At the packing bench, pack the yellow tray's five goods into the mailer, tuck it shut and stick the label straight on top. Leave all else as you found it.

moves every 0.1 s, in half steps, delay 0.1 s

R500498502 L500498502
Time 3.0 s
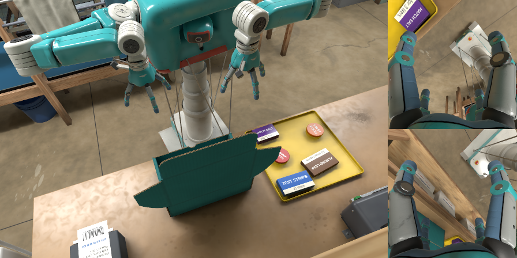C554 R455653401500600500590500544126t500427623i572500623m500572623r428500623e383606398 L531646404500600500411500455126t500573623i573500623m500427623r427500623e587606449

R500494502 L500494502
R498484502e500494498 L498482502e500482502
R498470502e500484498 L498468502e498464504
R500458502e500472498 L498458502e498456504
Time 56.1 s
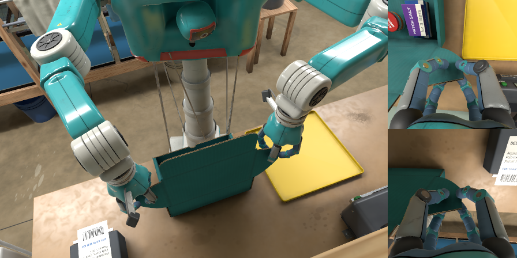C554 R464640308506600503411504544018t500485623i516500623m500516623r484500623e424587369 L541638334493600498544505590018t500515623i516500623m500484623r484500623e601585383

Rt500505500i495500500m500495500r505500500 Lt500495500i495500500m500505500r505500500
Rt500505500i495500500m500495500r505500500 Lt500495500i495500500m500505500r505500500
Rt500505500i495500500m500494500r506500500 Lt500495500i495500500m500505500r505500500
Rt500505500i495500500m500494500r506500500 Lt500495500i495500500m500505500r505500500
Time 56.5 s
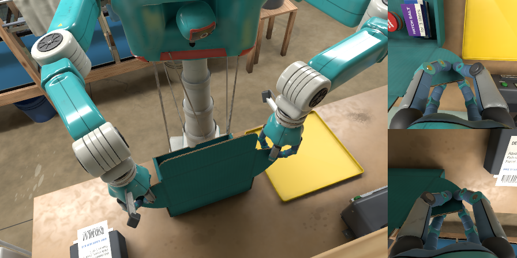C554 R464640308506600503410504544008t500490623i511500623m500512624r488500624e424588369 L541638334493600498544505590008t500510624i511500623m500488623r488500623e602585383

Rt500501499i494500499m500499499r501500499 Lt500499500i494500500m500501500r501500500
Rt500504498i495500498m500494497r506500497 L499498502t500498499i497500499m500502499r502500499
Rt500509494i488500492m500487492r513500492 Lt500493496i492500495m500510495r510500495
Rt500514492i482500488m500480488r520500488 Lt500487493i485500490m500517490r517500490
Rt500514491i481500487m500479487r521500487 Lt500485490i481500486m500521486r522500486
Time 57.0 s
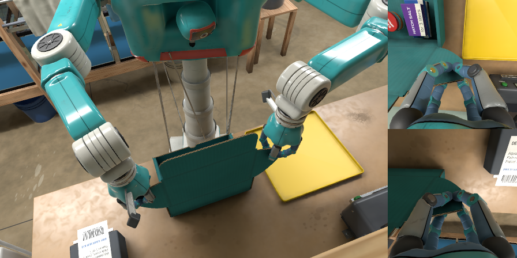C554 R464640308506600503410504544004t500492623i508500623m500509623r491500623e424588369 L541638334493600498544505590004t500508624i508500623m500490623r490500624e602585383

Li481500487m500520487r520500487
Rm500481488r519500488 Lt500486491i482500488m500519488
Rt500513492
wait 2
R496494512498518499500 L497496510500484500500
R495494520498536499500 L493496519500466500500
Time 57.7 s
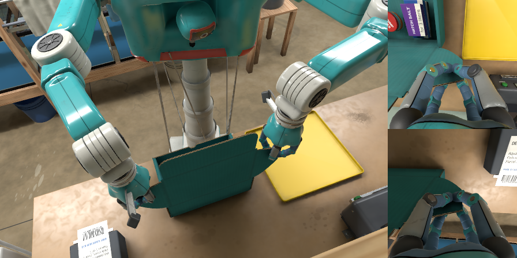C554 R464640308506600503410504544002t500493623i508500623m500508623r492500623e424588369 L541638334493600498544505590002t500507623i507500622m500492623r492500623e601585383

R495496524498548499500 L488496523498452499500
R497498528500556500500 L485498526498444499500
R503496530500560500500 L481498524499440502500
R504496531499562497500 L478498522499436502500
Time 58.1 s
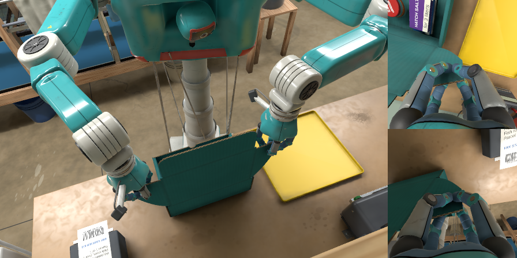C554 R463640313507600499434505575002t500493623i508500623m500508623r492500623e413589370 L539638339495600495507506600001t500507623i507500622m500492622r491500623e602585383

R509496531499564497500 L474496520499436502500
R512496530499566497500 L472496520497436501500
R513498531497566496500 L471498517496436500500
R517500533496564496500e482514504 L467500517493436501500
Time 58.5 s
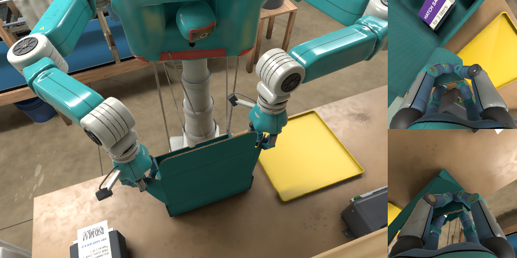C554 R465640319507600494476507597002t500493623i508500623m500508623r492500623e407591371 L534638343498600491460507591002t500507623i507500622m500492623r492500623e599585382

R517502533494564495500e484518505 L465502516491434500500
R518502531492564494500 L468504515488436501500
R518502527489560490500 L470504512486442502500
R516506526488552489500 L471506512486450502500
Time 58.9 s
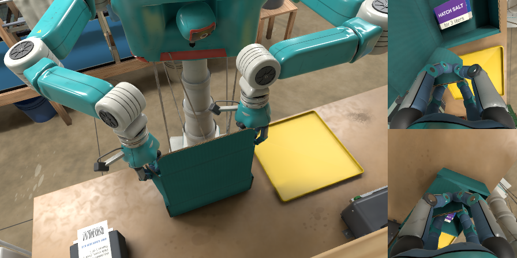C554 R468641325506599485523513597002t500493623i508500623m500508623r492500623e404594372 L527639345504599484423513562002t500507623i507500622m500492623r492500623e594586379

R511508528486542488500 L476510517482460500500
R504512527481532488500 L479514519477470497500
R501514525479522487500 L483514521477478497500
R498514521480514490500 L487514521477486497500
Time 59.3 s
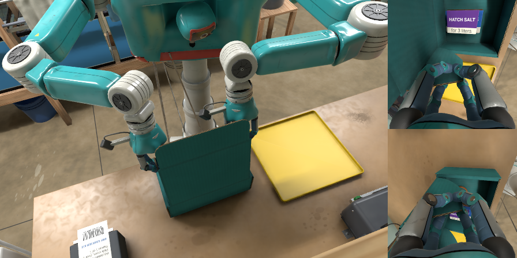C554 R470643330509596473548520585002t500493623i508500623m500508623r492500623e400597374 L523641348509596473410520539002t500507623i507500622m500492623r492500623e590587377

R496514521479506492500 L490516520478494495500
R493514519479500494500 L495518520479500492500
R492516516479496494500 L497518519480504490500e485504495
R492516516480496495500 L497518519482506491500e480502495
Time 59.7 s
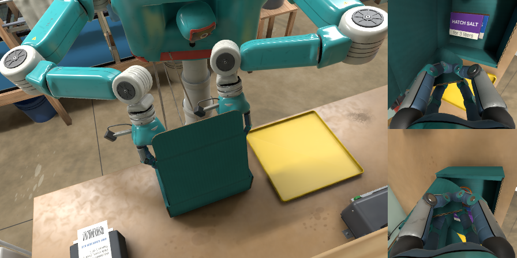C554 R470647334514589456554530578001t500493623i508500623m500508623r492500623e392603378 L520645352515589457409530529001t500507623i507500622m500492623r492500623e585589376

R493516514479496496500i481499488m500482489r519499488 L498518517482504491500e480508495
R493516514478496495500i481499487r519499487 L499518515480504490500
R491518513478496495500i481499488r519499488 L499520515480504490500
R492520512479496496500i481499487r519499487 L499522515480504490500e470506494
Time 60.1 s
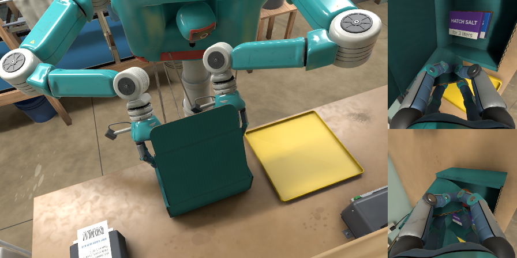C554 R468651337519580443553541575002t500493623i508500623m500508623r492500623e387608382 L520649355519580443413540527001t500507623i507500622m500492622r492500623e580591374

R493518510481496497500i481499487r519499487 L500520513483504489500e468498493
R495514509484496496500i481499487r519499487 L500516509485504490500e465494494
R496512507486498497500i481498488r519498488 L501514507488502494500e469494495
R497508505487500498500i481498488r519498488 L501510507491502495500e479494496
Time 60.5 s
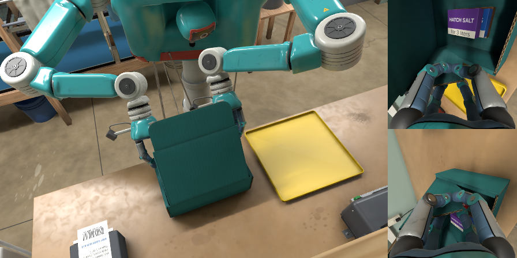C554 R467654339523571434551549570002t500493623i508500623m500508623r492500623e384613385 L520653357523571433416549524001t500507623i507500622m500492622r492500623e573589373

R498504504494500499500i481498488r519498488 Le489500499
Ri481498488r519498488 L502502501499500497500
Ri481498488r519498488
Ri481498488r519498488 Lt500487492i482501488m499518489r519501488
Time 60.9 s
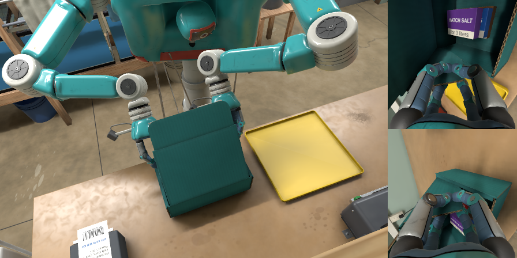C554 R467656339523568431551552569002t500493623i508500623m500508623r492500623e383614386 L520654357523568431417552523001t500507623i507500622m500492622r492500623e572589373

Ri481498487r519498487 Lt500490494i486501491m500514492r515501491
Ri481498487r519498487 Lt500496499i495500498m500505498r505500498
Ri481498488r519498488 Lt500501500i501500500m500499500r499500500
Ri481498488r519498488 Lt500502500i502500500m500498500r498500500
Ri481498488r519498488 Lt500503499i503500499m500497499r497500499
Ri481498488r519498488 Lt500504499i504500499m500496499r496500499
Ri481498488r519498488 Lt500512500i512500500m500488500r488500500
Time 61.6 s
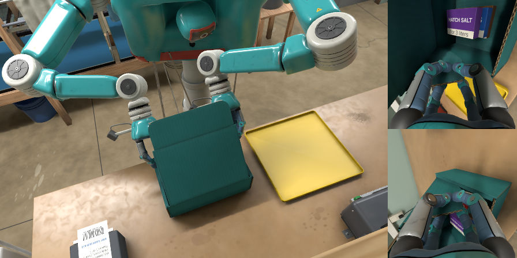C554 R467655339523568431551552569002t500493623i508500623m500508623r492500623e383614386 L520654357523568431417552523007t500510623i510500622m500489623r489500623e572589373

Ri481498488r519498488 Lt500513500i513500501m500490501
Ri481498488r519498488 Lt500509500i510500501m500493501r492500501
Ri481498488r519498488 Lt500502500i504500501r497500501
Ri481498488r519498488 L497494505i499500500
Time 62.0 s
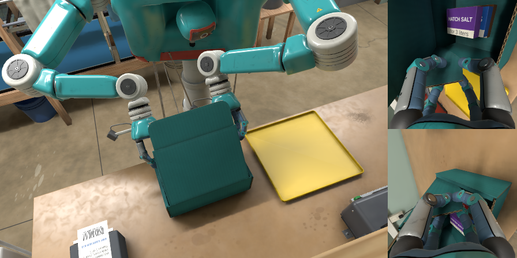C554 R467655339523568431551552569002t500493623i508500623m500508623r492500623e383614386 L520654357523568431418552523029t500522623i522500623m500480623r479500623e572589373

Ri481498488r519498488 L493486523i499500500e479478496
Ri481498488r519498488 L487478543i499500500e456452494
Ri481498487r519498488 L491472554502500501500e452442498
Ri481498487r519498488 L503468555505500503500e470434501
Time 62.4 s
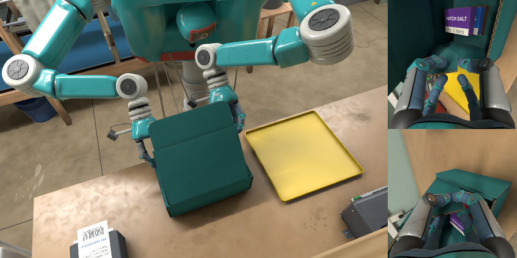C554 R467655339523569431551552569002t500493623i508500623m500508623r492500623e383614386 L518650365523569431417551523027t500521623i521500623m500480623r479500623e565581372

Ri481498488r519498488 L541468548517500506500e525418508
Ri481498488r519497488 L576466536529498510500t500504500i504500500m500495500r496500500e595422521
Ri481497488r519497488 L582446510535498511500t500513500i512500500m500487500r488500500e640422542
Ri481497488r519497488 L569422483535498511500t500521500i520500500m500479500r480500500
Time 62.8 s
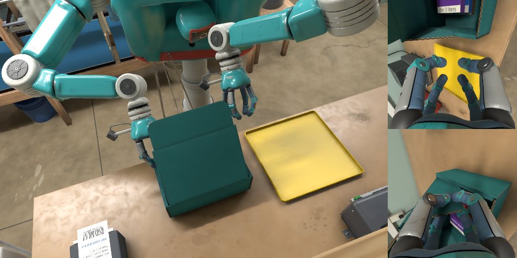C554 R467656339523569431551552568002t500493623i508500623m500508623r492500623e383614386 L531642372519581445415541532035t500525623i524500623m500476623r476500623e581564377

Ri481497487r519497488 L547402461530498511500t500522500i523500500m500477500r477500500
Ri481497487r519497488 L529396447526500511500
Ri481497487r519497488 L506400440522500509500
Ri481497487r519497488 L480414438521500506500
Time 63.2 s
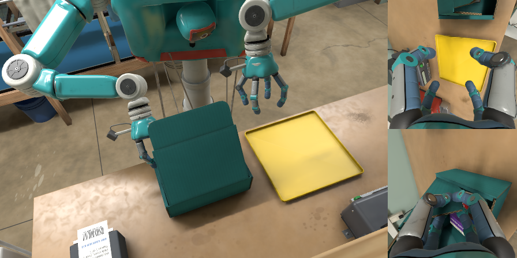C554 R467655339523568431551552568002t500493623i508500623m500508623r492500623e383614386 L538622362512592463412527538077t500546623i545500623m500455623r455500624e601551391

Ri481497487r519497488 L447444444516500504500
Ri481497487r519497488 L422474454510500503500e427494463
Ri481497487r519497488 L409496463e412500458
Ri481497487r519497488 L405506470e408508460
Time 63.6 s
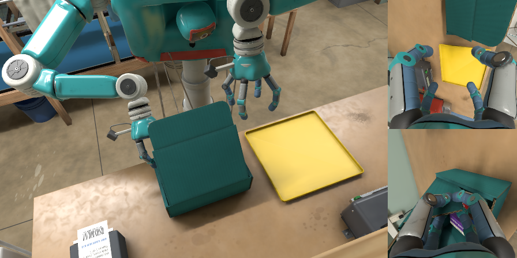C554 R467655339523569431551552568002t500493623i508500623m500508623r492500623e383614386 L525614352510595471411522540079t500546623i547500623m500453623r453500623e592550387

Ri481497487r519497488 L406510473e405514466
Ri481497487r519497488 L406510473e405512475
Ri481497487r519497488 L410510475e412518480
Ri481497487r519497488 L420510480e424520486
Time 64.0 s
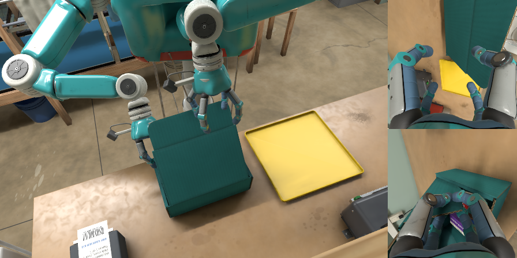C554 R467655339523568431551552568002t500493623i508500623m500508623r492500623e383614386 L502617345511595471411522540079t500546623i547500623m500453623r453500623e567553379

Ri481497487r519497488 L446514495
Ri481497487r519497488 L470516512
Ri481497487r519497488 L487510512
Ri481497487m499483489r519497488 L497502505
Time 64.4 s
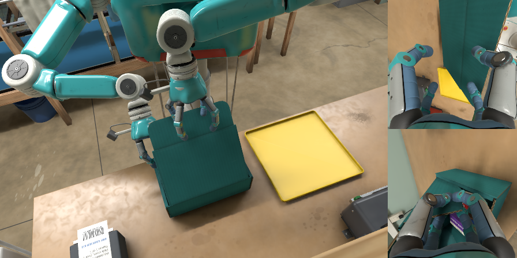C554 R467655339523568431551552569002t500493623i508500623m500508623r492500623e383614386 L494621346510595471411522540079t500546623i547500623m500453623r453500623e559555377

Ri481497487m499483489r519497488
Ri481497487m499483489r519497488
Rt500510494i485498491m499487492r515498491
Rt500503498i495499497m500495497r505499497
Rt500499500i501500500m500501500r499500500
Rt500498500i502500500m500502500r498500500
Rt500497500i503500500m500503500r497500500
Rt500496500i504500500m500504500r496500500
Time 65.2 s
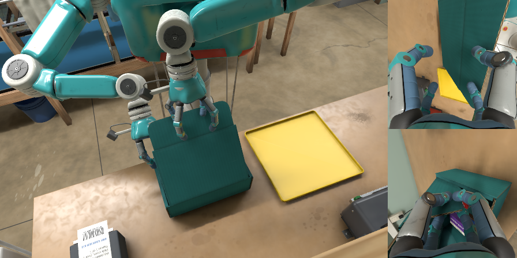C554 R467655339523569431551552568007t500490623i510500623m500510623r489500623e383614386 L494621346510595471411522540079t500546623i547500623m500453623r453500623e559555377

Rt500488500i512500500m500512500r489500500
Ri513500500r489500500
Rt500493500i508500500m500508500r493500500
Rm500503500
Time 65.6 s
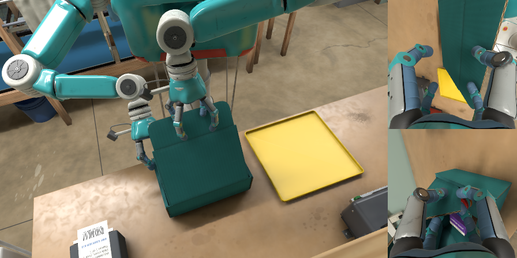C554 R467656339523569431552551569026t500480623i520500623m500519623r481500623e383614386 L494621346510595471411522540079t500546623i547500623m500453623r453500623e559555377

R499494506
R492486525 Lr500500499
R480474544
R465468547504500502500
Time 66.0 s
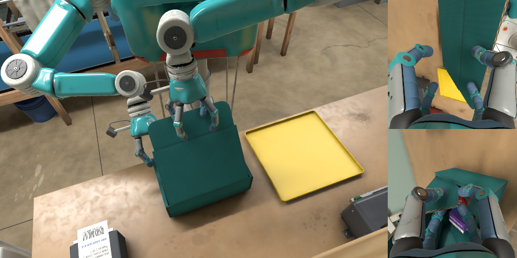C554 R465653344523568431552552568028t500479623i521500623m500521623r479500623e381613388 L494621346510595471411522540079t500546623i547500623m500453623r454500623e559555377

R452468536509500505500t500495500i504500500m500505500r496500500
R431470499520496510500t500487500i512500500m500513500r487500500e445430519
R421474458529490514500t500479500i520500500m500521500r479500500 L500500504t500504500i503500500m500497500r497500501
R457478416521470520500t500475500i526500500m500526500r474500500 L496512516
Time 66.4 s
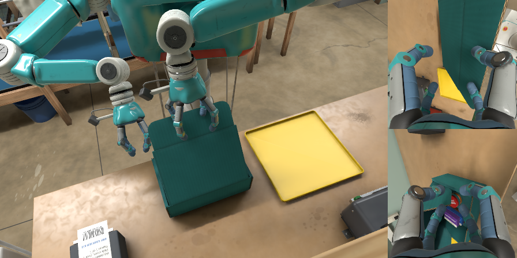C554 R453648346521577439547547575042t500472623i527500623m500527623r473500623e373605391 L494621346510595471411522540079t500546623i547500623m500453623r454500623e559555377

R508486390510448525500t500473500i529500500m500528500r471500500 L493526528t500506500i504500500m500496500r496500500
R539492379501438525500m500521500 L488540537t500507500i504500500m500496500r495500500
R550496379497434523500 L486550542t500508500
R557502388495432524500 L486554540t500510500i504500500m500496500r495500500
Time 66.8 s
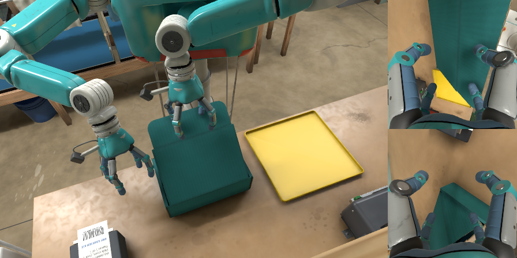C554 R456646319528585455501547589101t500442623i557500623m500557624r443500624e381593382 L492629353510595471411522540089t500551623i551500623m500449623r448500623e556558376

R568506400495430524500 L488556537r497500500
R591516427491426522500 L491560531t500510499i505500500m500495500r495500500
R612528456487422521500 L491564527t500507499i503500500m500497500r498500500
R621538483488426519500 L493566523t500509498i506500500m500494500r495500500
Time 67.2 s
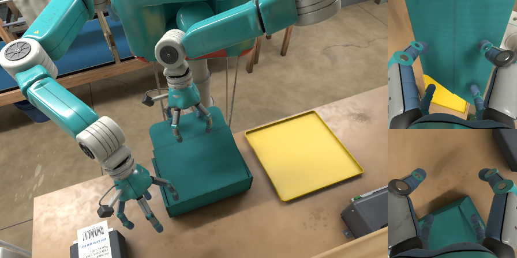C554 R475650302535588467448547571104t500442623i558500623m500558623r441500623e407595372 L489643359510595471411522540102t500560623i555500623m500445623r444500623e552565375

R623540501488430514500 L495566520t500505499i503500500m500497500r498500500
R616540514490440511500 L496554512t500508499i506500500m500494500r494500500
R600542519491454509500 L500540504t500502500i502500500m500498500r496500500
R575540524495472506500 L501536503t500501501i506500500m500494500r491500500
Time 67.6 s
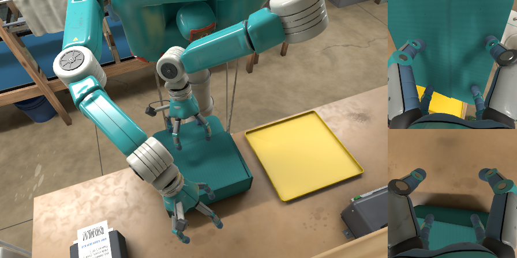C554 R500660303540589479419545538104t500441623i558500623m500558623r441500623e436601372 L488655361510595471411522540114t500567622i560500624m500440623r441500624e549572374

R548536529 L501536503t500496501i503500499m500497499r493500499
R520524526497498501500 L501536498t500501501i507500500m500493500r489500499
R503512524 L501536494498500499500t500500501i503500500m500497500
R496504516 L504530493485500495500t500505500i506500500m500494500r488500498
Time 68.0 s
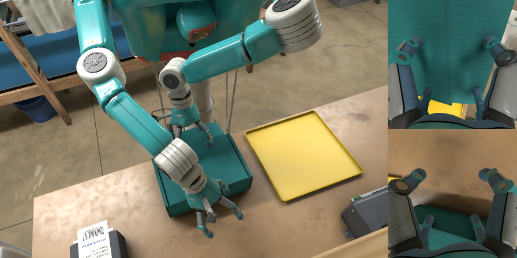C554 R507666309540589479417545534104t500441623i558500623m500558623r441500623e439604373 L488663361510595471411522540119t500567623i566500623m500434623r432500623e548578373

R498500508 L506524492468502488500e457498510
L505516489462500486500
L505510487466500487500
L503500495493500496500r501500500
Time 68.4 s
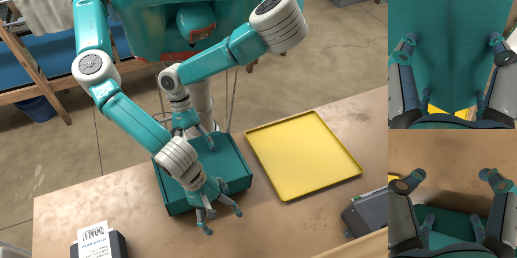C554 R507666310540589479417545534103t500441623i558500623m500558624r443500624e437604373 L489666359516585450413536534126t500571622i570500623m500430623r424500621e539578375

Rr497500499 L499488506523498507500t500499501r503500501
Rm500502499 L499474515530492515500r504500501
Rr496500499 L501460521526486520500t500498501r504500502
Rr499500500 L503450524512482520500t500498501r504500501
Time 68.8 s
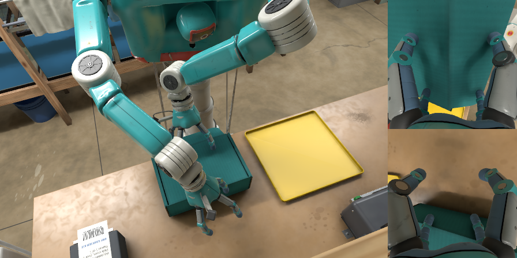C554 R507666310540589479417545534103t500441623i558500623m500558623r441500623e437604373 L489662362509594468409521535126t500571623i570500623m500430623r427500622e548576374

L506448523500478518500r503500501
Rr501500500 L504460518494482517500
L503474513495490515500
L503486508497496510500r501500500
